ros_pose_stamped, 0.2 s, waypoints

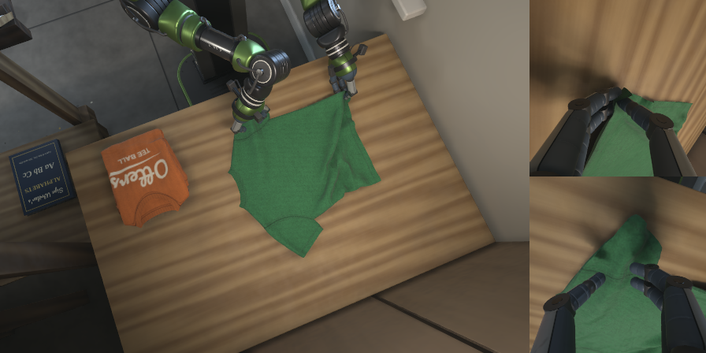R 430 -88 52, -1 0 -100, -27 96 0, 34, tips 0 -26 146, 12 25 146, -12 25 146. L 467 204 34, 39 8 -92, 91 12 40, 0, tips 0 6 146, 12 -3 148, -12 -4 147. Base. Camera 754 -197 973, -18 8 -98, 44 90 0
right_pose: {position: {x: 0.4304, y: -0.0875, z: 0.0523}, orientation: {x: 0.136, y: -0.991, z: 0.002, w: 0.003}}
right_gripper: {position: 0.0337}
right_thumb: {thumb_x: 0.0000, thumb_y: -0.0260, thumb_z: 0.1457}
right_index: {index_x: 0.0115, index_y: 0.0248, index_z: 0.1462}
right_middle: {middle_x: -0.0115, middle_y: 0.0250, middle_z: 0.1464}
left_pose: {position: {x: 0.4668, y: 0.2044, z: 0.0340}, orientation: {x: 0.645, y: 0.736, z: 0.164, w: 0.124}}
left_gripper: {position: 0.0000}
left_thumb: {thumb_x: 0.0000, thumb_y: 0.0063, thumb_z: 0.1456}
left_index: {index_x: 0.0115, index_y: -0.0032, index_z: 0.1476}
left_middle: {middle_x: -0.0115, middle_y: -0.0043, middle_z: 0.1474}
base: {forward: 0.0000, left: 0.0000, turn_left: 0.000}

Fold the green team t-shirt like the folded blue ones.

right_pose: {position: {x: 0.4080, y: -0.0790, z: 0.0652}, orientation: {x: 0.269, y: -0.963, z: -0.001, w: 0.001}}
right_gripper: {position: 0.0344}
right_thumb: {thumb_x: 0.0000, thumb_y: -0.0262, thumb_z: 0.1458}
right_index: {index_x: 0.0115, index_y: 0.0252, index_z: 0.1463}
right_middle: {middle_x: -0.0115, middle_y: 0.0253, middle_z: 0.1465}
left_pose: {position: {x: 0.4659, y: 0.2040, z: 0.0343}, orientation: {x: 0.648, y: 0.733, z: 0.164, w: 0.128}}
left_thumb: {thumb_x: 0.0000, thumb_y: -0.0182, thumb_z: 0.1314}
left_index: {index_x: 0.0115, index_y: 0.0178, index_z: 0.1363}
left_middle: {middle_x: -0.0115, middle_y: 0.0155, middle_z: 0.1367}
base: {forward: -0.0002, left: -0.0003, turn_left: 0.000}
